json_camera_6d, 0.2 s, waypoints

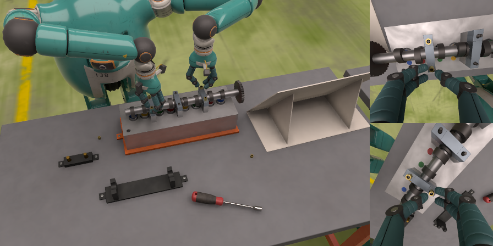R -115 -56 1090, 1 63 78, 81 45 -37, 12, tips 0 -15 145, 12 15 147, -12 14 146. L 59 -141 1154, 0 62 79, -100 6 -5, 12, tips 0 15 146, 12 -15 147, -12 -13 146. Base. Camera 991, -1 -62 -78
{"right": {"position": [-0.115, -0.056, 1.090], "rotation": [0.584, -0.635, 0.506, 0.812, 0.449, -0.373], "gripper": 0.012, "thumb": [0.000, -0.015, 0.145], "index": [0.012, 0.015, 0.147], "middle": [-0.012, 0.014, 0.146]}, "left": {"position": [0.059, -0.141, 1.154], "rotation": [0.075, 0.784, -0.616, -0.997, 0.059, -0.047], "gripper": 0.012, "thumb": [0.000, 0.015, 0.146], "index": [0.012, -0.015, 0.147], "middle": [-0.012, -0.013, 0.146]}, "base": [0.000, 0.000, 0.000]}

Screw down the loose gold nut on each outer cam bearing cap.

{"right": {"position": [-0.112, -0.055, 1.089], "rotation": [0.127, -0.768, 0.628, 0.992, 0.095, -0.085], "gripper": 0.013, "thumb": [0.000, -0.015, 0.145], "index": [0.012, 0.015, 0.147], "middle": [-0.012, 0.014, 0.146]}, "left": {"position": [0.056, -0.140, 1.154], "rotation": [0.544, 0.656, -0.523, -0.839, 0.425, -0.340], "gripper": 0.012, "thumb": [0.000, 0.015, 0.145], "index": [0.012, -0.015, 0.147], "middle": [-0.012, -0.013, 0.146]}, "base": [0.000, 0.000, 0.000]}
